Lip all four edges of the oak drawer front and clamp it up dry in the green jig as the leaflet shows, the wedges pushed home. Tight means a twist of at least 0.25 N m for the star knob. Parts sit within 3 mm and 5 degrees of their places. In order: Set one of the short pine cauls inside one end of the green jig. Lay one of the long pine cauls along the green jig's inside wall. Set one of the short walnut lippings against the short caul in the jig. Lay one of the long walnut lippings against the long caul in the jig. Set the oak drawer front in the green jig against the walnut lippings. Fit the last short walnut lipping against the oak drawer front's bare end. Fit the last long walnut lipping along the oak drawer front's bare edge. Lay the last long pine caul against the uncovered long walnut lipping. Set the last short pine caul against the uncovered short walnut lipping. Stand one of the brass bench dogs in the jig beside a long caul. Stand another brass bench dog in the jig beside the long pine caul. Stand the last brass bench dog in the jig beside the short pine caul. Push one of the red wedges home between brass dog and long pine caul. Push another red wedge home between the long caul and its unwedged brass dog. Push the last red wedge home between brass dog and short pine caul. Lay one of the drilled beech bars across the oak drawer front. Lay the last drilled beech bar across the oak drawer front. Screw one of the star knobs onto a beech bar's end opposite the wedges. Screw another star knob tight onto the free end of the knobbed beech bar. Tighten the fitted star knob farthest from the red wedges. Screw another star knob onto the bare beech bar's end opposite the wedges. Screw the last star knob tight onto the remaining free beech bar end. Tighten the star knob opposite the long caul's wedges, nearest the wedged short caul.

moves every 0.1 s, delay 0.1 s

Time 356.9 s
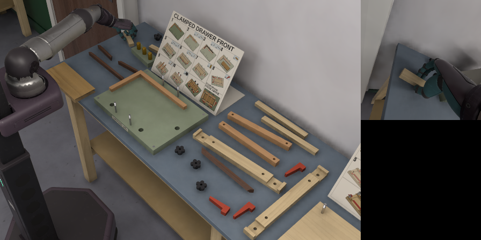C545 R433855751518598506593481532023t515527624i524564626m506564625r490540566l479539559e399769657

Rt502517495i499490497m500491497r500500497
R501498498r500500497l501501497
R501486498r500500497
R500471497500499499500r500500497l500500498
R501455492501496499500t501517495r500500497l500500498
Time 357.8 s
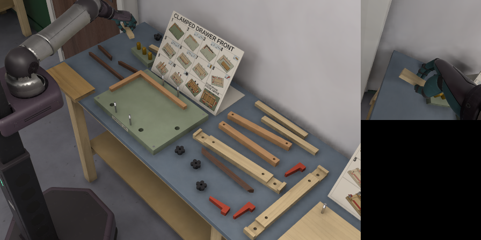C545 R434839747518598508590480540020t515528624i524563625m507564625r490540558l479540553e409751651

R506489434500467501500i498491497r500501499l500501499e547450436
R506500428499464501500e544462431
R506504427499463501500
R506506426499462501500r500502499
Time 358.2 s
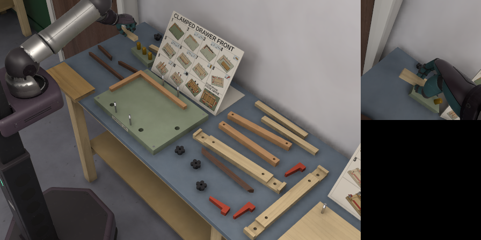C545 R436833727514598514569480569020t515528624i524563625m507563625r490541557l478541551e425732630

R506507427499462501500e542502412
R506507427499462501500e539514406
R507506428500462501500e530518407
R507504429501462501500
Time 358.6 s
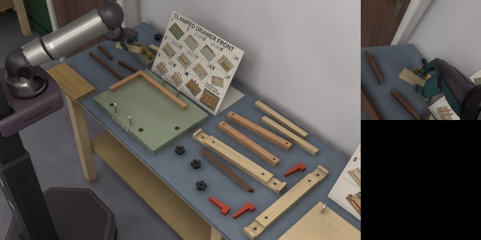C545 R438835702507598517533482593020t515528624i524563625m507563625r490543556l478542551e439730601

R507504430501462501500e504496441
R507505430501462501500e495483463
R508506430500462501500e491477483
R509505431501462501500e490476499
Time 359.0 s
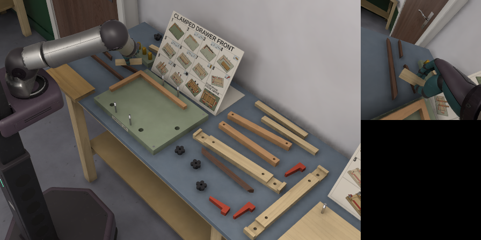C545 R440837677498598518489482598020t515528624i524563625m507563625r490543556l478542551e443730578

R509505432500463500500e491479511
R507504440500467500500e493484518
R506503452500474500500e495490521
R504501470500483501500e497494517
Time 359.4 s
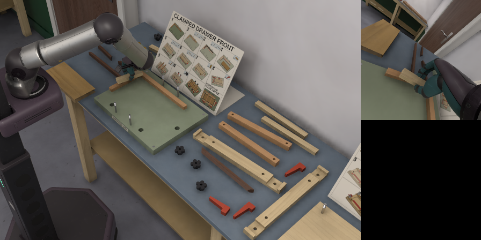C545 R442839654490598516449481584020t515528624i524563625m507563625r490543556l478542551e439723578

hold
hold
hold
Rt502518495i499492498m499492496
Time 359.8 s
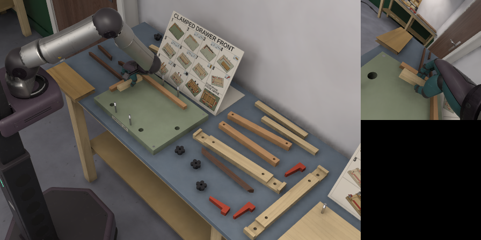C545 R443839647487598515438480576020t515528624i524563625m507563625r490543556l478542551e439721582

hold
hold
R499500500
R499500501
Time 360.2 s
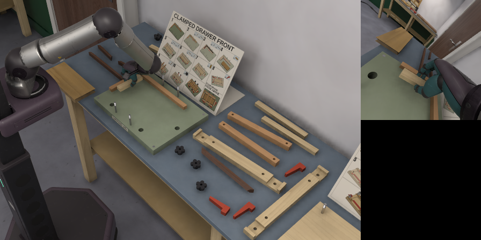C545 R443839647487598515438481576020t515528624i524563626m506563625r490543556l478542551e439721582

hold
hold
hold
R499503499498498499500
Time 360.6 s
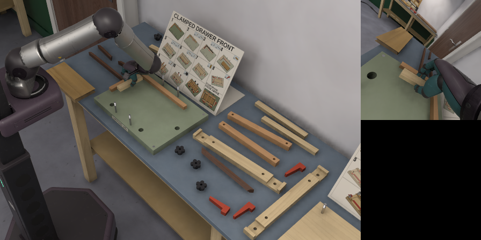C545 R443840647487598515438481576020t515528624i524563626m506563625r490543556l478542551e439722583

R499507498496497499500e498500518
R498512499495496499500e498502526
R498515499496497500500e499505527
R498516499497498500500e501508522
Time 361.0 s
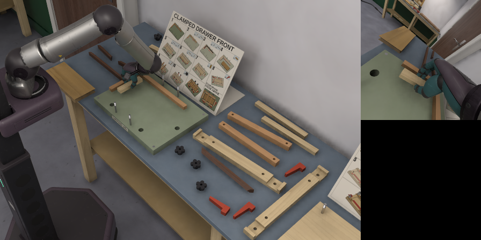C545 R443842647488599510435484574020t515528624i524563626m506563625r490543556l478542551e438722587

R499515499e502509516
Re501506509
R500504499
hold
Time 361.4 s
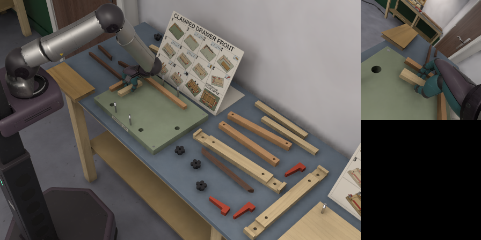C545 R443847646487599508434485574020t515528624i524563626m506563625r490543556l478542551e439724593

hold
hold
R500498498507500504500t501509498i500496499m500496499e504507497
R501496497514501509500t500501500i500499500m500499500
R502495496519501512500t500498500i500502500m500502500
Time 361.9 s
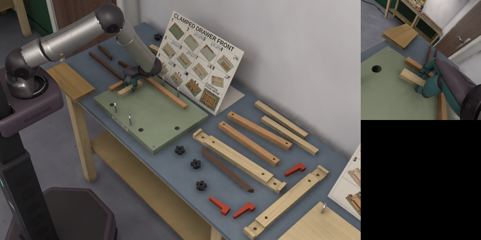C545 R443847646486599510434484573021t515528624i524563626m506563625r490543556l478542551e439725593

R503495497519501512500t500496500i500504500m500504500
R498497501514500509500i500505500m500505500
R493498506507500505500i500505500m500503500
R489499511m500502500r500499502l501498503
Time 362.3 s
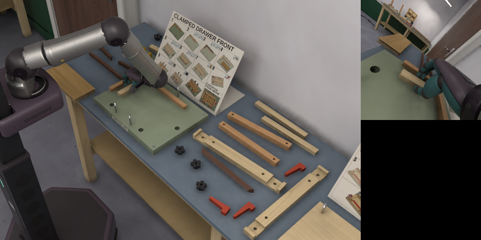C545 R443846646474592530439460568029t515524625i524567626m506567625r490543556l478542551e443733585

R487499513
R487500512
R489499511r500500502
R492499508l500500501
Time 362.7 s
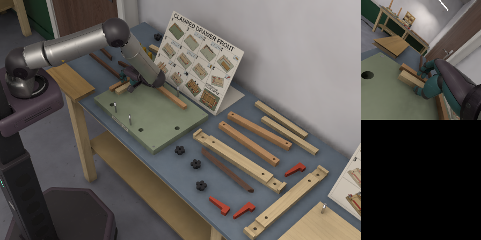C545 R439845650472591531439458567032t515523625i524570626m506569625r490542558l479540554e443734587

R496499504r500500502
R500499499t500501500r500499501
R503500496
R503500496t500503499
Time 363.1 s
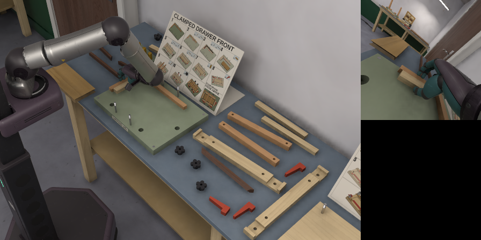C545 R438845652472591531439458567034t515521625i524570626m506569625r490542560l479540555e443733588

Rl500500501
Rt500501500r500500502l500500502
Rr500499504l500500503
Rr500499504
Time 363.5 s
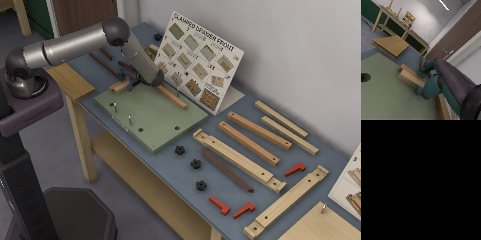C545 R439845651472591531439458567031t516524624i524570626m506569625r490541561l478540556e443734588

R499497499t500499500m500502500
R500488498r500500502l500500502
R501477498m500501500
R504465499500502500500e490473493
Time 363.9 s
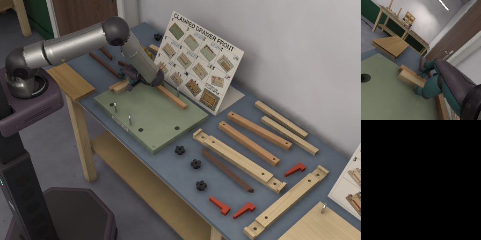C545 R439844651472591531439458567032t515523624i524570626m506571625r490540565l478540558e443733588

R509458501500505500500l501500501e487468491
R521460504499511499500e487470490
R534467508498518498500e489476492
R545477511497524498500e493485493
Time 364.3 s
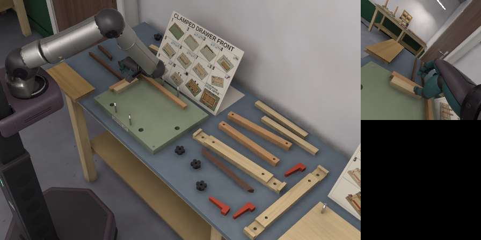C545 R442832652474591533443459571033t515523624i524570626m506571625r490540566l479539560e439723585

R552484513496527498500e495490495
R555488514496528498500e497494498
R556490515496529498500e497495501
R555490514496529498500e498496504
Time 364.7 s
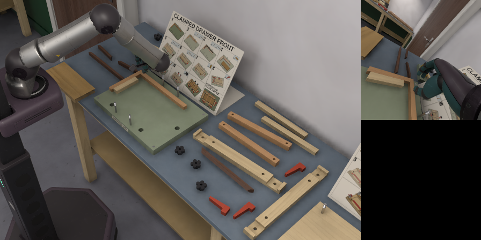C545 R460825656486593534466463586033t515523624i524570626m506571625r490540566l479539560e437718583

R553491514496528499500e498497506
R545492512496524499500e498498507
R534494509497519499500
R520496505
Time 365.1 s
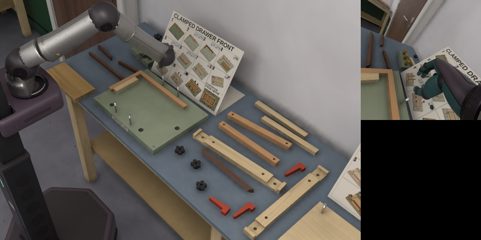C545 R479822661498595532496468595033t515523624i524570626m506571625r490540566l479539560e436717585

hold
hold
R499500500500501500500
hold
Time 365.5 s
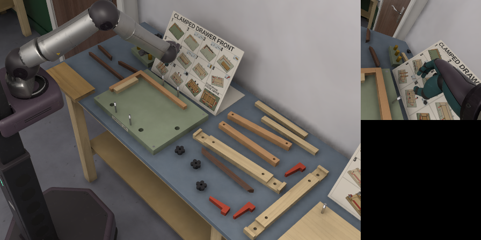C545 R484821662502595530504469595033t515523624i524570626m506571625r490540566l479539560e436717586

hold
B500499500
B501494500
B502485500
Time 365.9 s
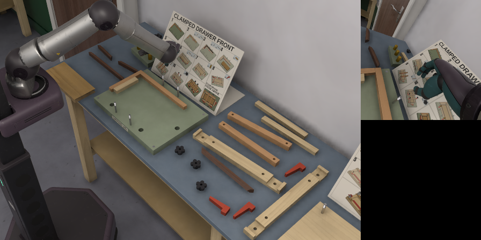C545 R484822662502595530505470595033t515523624i524570626m506571625r490540566l479539560e436717586

B503474500
B504463499
R501499497 B505453499
B507445499
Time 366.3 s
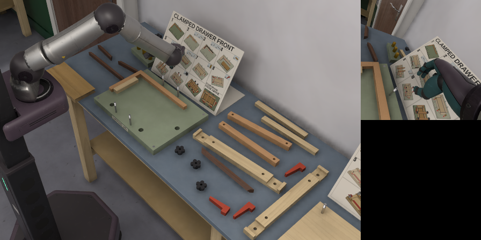C545 R492822656502595530505470595033t515523624i524570626m506571625r490540566l479539560e443717579

B507440500
B508436500
B508433499
B508432499
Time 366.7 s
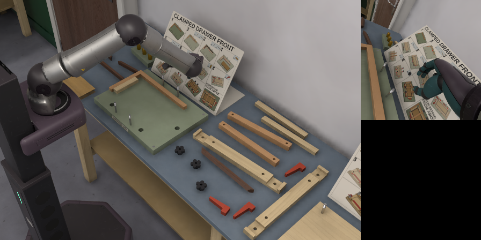C545 R511822639502595530505470595033t515523624i524570626m506571625r490540566l479539560e462717562

B508434499
B508437499
B507442499
B506448500
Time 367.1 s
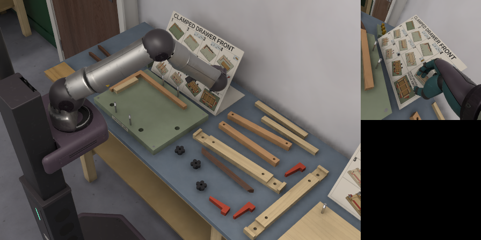C545 R533821619502595531506469595033t515523624i524570626m506571625r490540566l479539560e484717543

B505456500
B504465499
B503476499
B502487500
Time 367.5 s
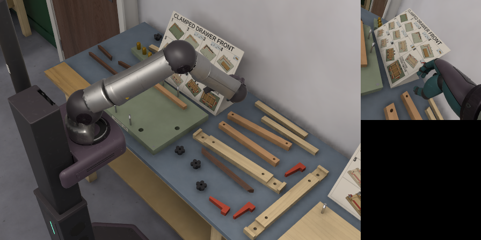C545 R548822605502595531506469595033t515523624i524570626m506571625r490540566l479539560e498716530

hold
hold
hold
hold
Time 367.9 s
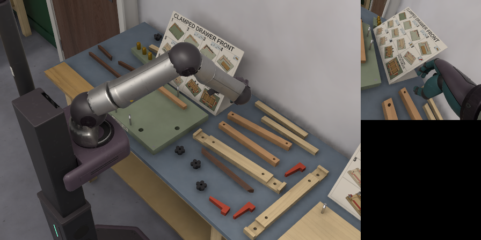C545 R550821604502595530506470595033t515523624i524570626m506571625r490540566l479539560e501716528

hold
hold
hold
hold
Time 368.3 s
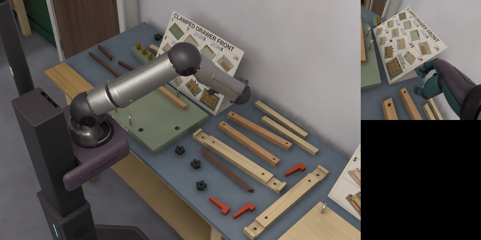C545 R550821604502595530506470595033t515523624i524570626m506571625r490540566l479539560e501717528

R509505502499505500500
R520511504498510500500
R534518508498517500500
R543523510497522500500
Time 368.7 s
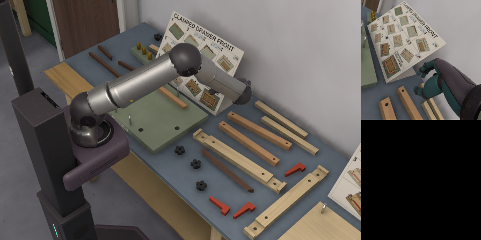C545 R554824604504596529513471595033t515523624i524570626m506571625r490540566l479539560e502718529

R549526511497525501500
R551527511496526501500e510531522
R552527511496526501500
R552527511496526501500
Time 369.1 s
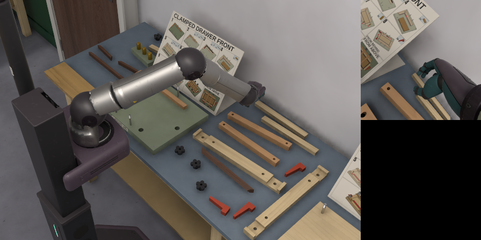C545 R572833608510597523540475588033t515523624i524570626m506571625r490540566l479539560e505727535

R552527511497526501500
R550526511497526501500
R543521510497522501500
R533515509498517500500
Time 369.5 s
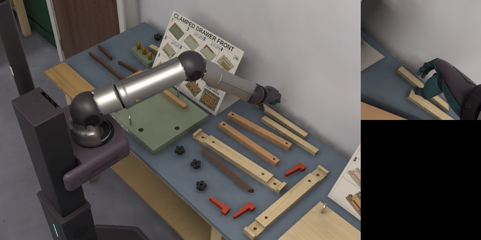C545 R590843611513598515565480573033t515523624i524570626m506571625r490540566l479539560e506740549

R519508506
R508503503500505499500
hold
hold
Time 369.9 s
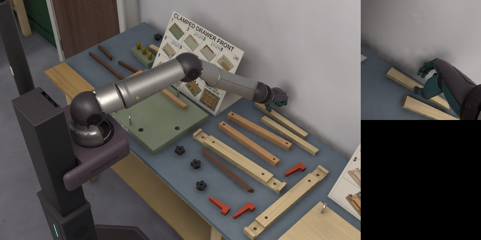C545 R596846613514598513573481565033t515523624i524570626m506571625r490540566l479539560e504750559

hold
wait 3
R498498499
hold
hold
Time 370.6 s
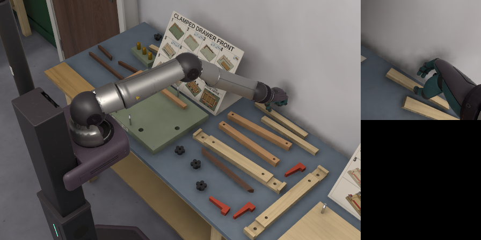C545 R596846614514598513573481565033t515523624i524570626m506571625r490540566l479539560e504750559

hold
R499508498
R498517498
R498523498
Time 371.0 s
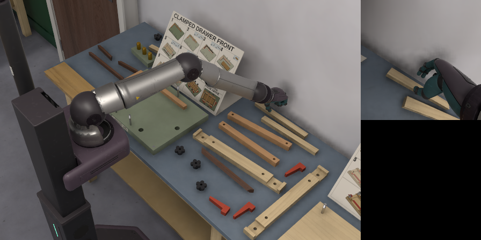C545 R596847613514598513573481565033t515523624i524570626m506571625r490540566l479539560e504750559

R498522499
R499515499
hold
hold
